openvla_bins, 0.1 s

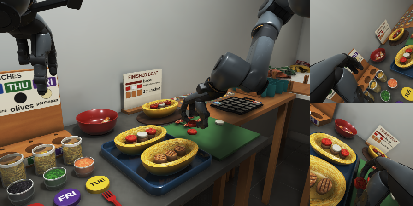R 123 70 730, -1 95 32, -50 -28 82, 15, tips 17 24 108, 26 66 109, 6 45 64, -13 42 57. L -216 -51 453, -6 88 46, 29 46 -84, 75, tips 17 -1 124, 28 -93 125, 6 -92 125, -13 -40 66. Base. Camera 392, 1 -95 -31

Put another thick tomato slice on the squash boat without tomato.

116 132 116 128 128 128 0 128 128 128 128 128 128 128 128 128 128 128 128 128 128 128 128 128 128 199 128 128 128 128 128 128 128 128 128 128 128 128 128 128 128
